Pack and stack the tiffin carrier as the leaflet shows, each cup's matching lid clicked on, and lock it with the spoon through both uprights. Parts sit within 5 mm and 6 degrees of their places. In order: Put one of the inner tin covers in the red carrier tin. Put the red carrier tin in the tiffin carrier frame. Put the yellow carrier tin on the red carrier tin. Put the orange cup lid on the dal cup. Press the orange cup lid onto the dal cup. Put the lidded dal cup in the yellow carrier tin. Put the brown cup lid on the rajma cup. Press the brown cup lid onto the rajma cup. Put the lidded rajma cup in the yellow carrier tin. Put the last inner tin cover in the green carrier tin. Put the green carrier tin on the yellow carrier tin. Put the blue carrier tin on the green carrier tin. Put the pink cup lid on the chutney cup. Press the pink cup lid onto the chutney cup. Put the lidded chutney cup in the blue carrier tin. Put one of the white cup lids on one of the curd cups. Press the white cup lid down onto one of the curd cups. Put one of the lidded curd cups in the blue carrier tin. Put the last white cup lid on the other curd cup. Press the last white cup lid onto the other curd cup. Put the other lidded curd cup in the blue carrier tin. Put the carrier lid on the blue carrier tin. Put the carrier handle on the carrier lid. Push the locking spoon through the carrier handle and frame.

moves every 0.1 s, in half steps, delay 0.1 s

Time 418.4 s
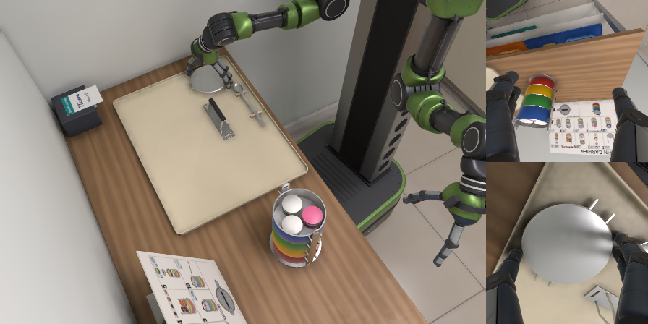C557 R460777514501600500594499465126t500425645i512573646m488573646e556724541 L591731355458591492519500402126t500575645i512426647m488426647e603726450

Rt500505500i500495500m500495500
Rt500506500
Ri500495500m500495500
Rt500506500i500495500m500495500
Rt500505502i500497501m500496501
Rt500510503i500493502m500492502
Rt500515504i500490503m500489503
R500496500
R500494500t500516503i500489502m500487503
R500486500t500515503
R501478503i500488502
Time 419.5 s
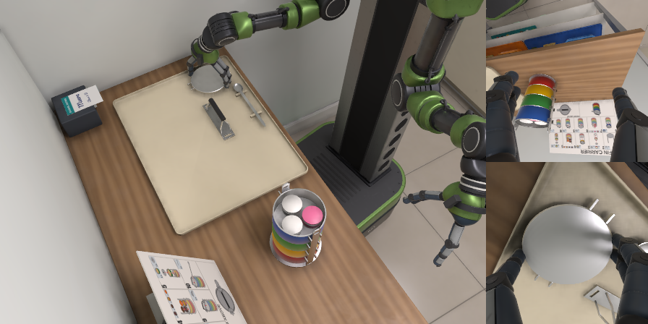C557 R460777513501600500594499465117t500432646i512567647m488567647e556724541 L591731355458591492519500402126t500575645i512426647m488426647e603726450

R501466503m500486503
R501460503
R502466501
hold
hold
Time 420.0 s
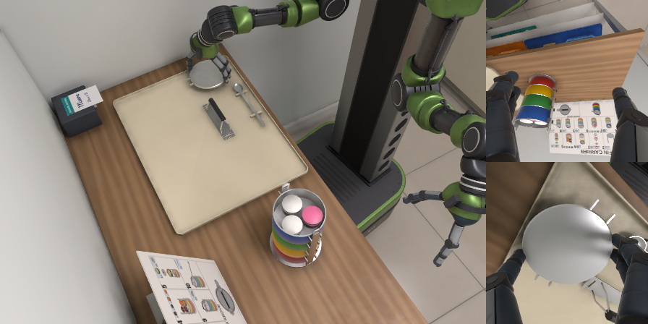C557 R460770514501600500594499465117t500433646i512567647m488567647e555724541 L591731355458591492519500402126t500575645i512426647m488426647e603726450

hold
R513478480500492500500
R527458456500484500500
R543438430500474500500
R551432414500468500500
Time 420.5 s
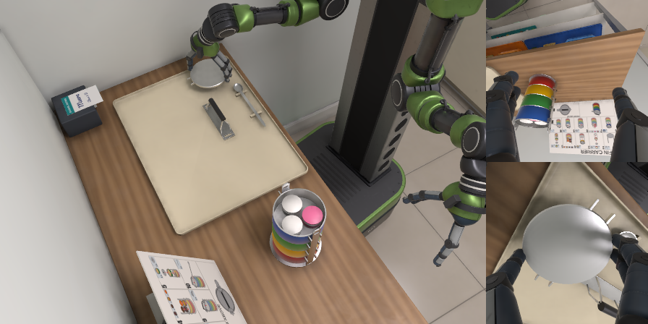C557 R463765509500600500595500470117t500433646i512567647m488567647e555724543 L591731355459591492519500402126t500575645i512426647m488426647e603726450

R554430404500464500500
R555432398498462499500
R555436393498460499500
R555442389499460497500
R552446385499460497500
